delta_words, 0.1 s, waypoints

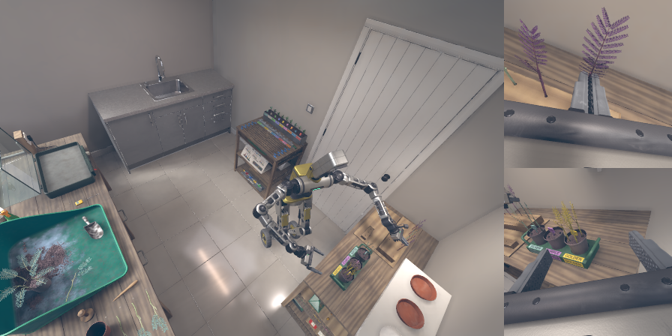R 567 1288 448, 91 26 -33, -35 0 -94, 110. L 1274 1355 631, 71 43 -56, -62 0 -79, 3. Base. Camera 1475, 8 73 68, 99 -11 0

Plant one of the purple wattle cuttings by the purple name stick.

R up 1 away 1 tipaway 0 L left 30 up 80 cw 1 open 3 B500500500
